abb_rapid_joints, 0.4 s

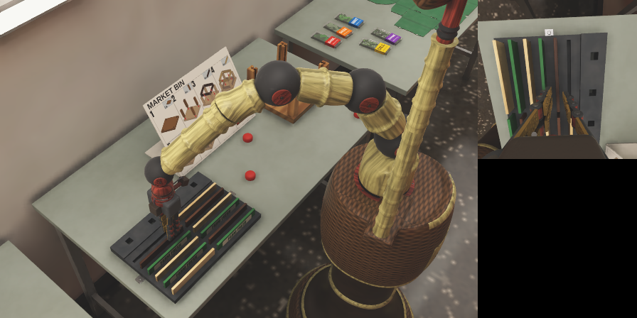R joints -39 35 30 71 0 43 -42, 556 422 905, 0 0 -100, 99 -16 0, 24. Torso joints 290. Base. Camera -118 1140 2306, 34 -57 -75, -86 -50 0
MoveAbsJ [-38.8,35.5,30.1,70.8,0.0,43.0,-41.8], vmax, fine, tool0;
g_MoveTo 23.9;
Set_torso [290.0];
Set_base [0.0,0.0,0.0];

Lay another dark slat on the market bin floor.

MoveAbsJ [-38.5,35.1,30.3,71.2,0.1,42.7,-42.0], vmax, fine, tool0;
Set_base [0.1,0.0,0.0];
